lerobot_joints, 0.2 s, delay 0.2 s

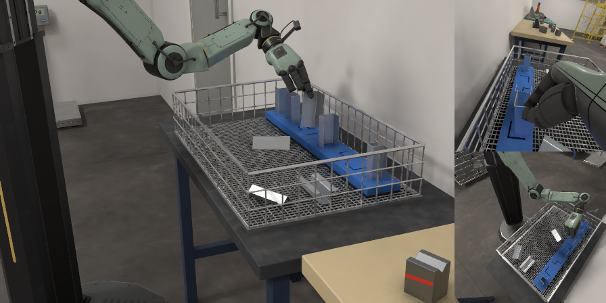R joints -46 32 74 -52 -103 116, 639 305 173, 46 0 -89, 23 -96 12, 0, tips 19 48 148, 22 63 151, 8 54 76, -13 51 68. Torso joints 649. Base. Camera 709 -1371 644, -17 92 -36, 98 17 -4
{"j1.pos": -45.8, "j2.pos": 31.6, "j3.pos": 74.0, "j4.pos": -52.4, "j5.pos": -103.2, "j6.pos": 115.7, "grip.pos": 0, "thumb_x.pos": 19.0, "thumb_y.pos": 47.5, "thumb_z.pos": 148.5, "index_x.pos": 22.1, "index_y.pos": 63.4, "index_z.pos": 150.6, "middle_x.pos": 8.2, "middle_y.pos": 54.1, "middle_z.pos": 75.9, "ring_x.pos": -13.5, "ring_y.pos": 51.3, "ring_z.pos": 68.2, "t1.pos": 649.3, "forward.pos": 0.0, "left.pos": 0.0, "turn_left.pos": 0.0}

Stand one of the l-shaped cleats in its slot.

{"j1.pos": -45.7, "j2.pos": 32.2, "j3.pos": 69.5, "j4.pos": -51.7, "j5.pos": -100.5, "j6.pos": 120.3, "grip.pos": 0, "thumb_x.pos": 21.2, "thumb_y.pos": 61.5, "thumb_z.pos": 143.7, "index_x.pos": 24.2, "index_y.pos": 49.5, "index_z.pos": 145.6, "middle_x.pos": 8.2, "middle_y.pos": 53.6, "middle_z.pos": 76.4, "ring_x.pos": -13.5, "ring_y.pos": 51.8, "ring_z.pos": 67.6, "t1.pos": 649.4, "forward.pos": 0.2, "left.pos": 0.0, "turn_left.pos": 0.0}
